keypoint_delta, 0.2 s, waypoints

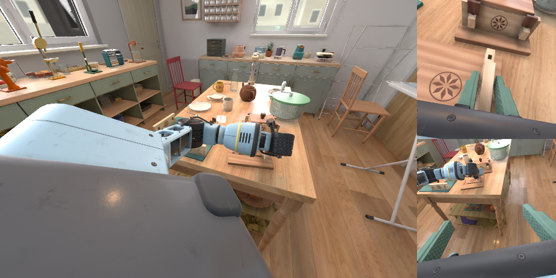R 288 135 -175, 6 40 92, 100 -3 -5, 110. L 265 424 528, 13 62 78, 99 -1 -16, 25. Base. Head 69 37. Camera 490, 0 60 80, 100 0 0

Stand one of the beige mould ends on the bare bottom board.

R500500500 L500500500505500499496500500
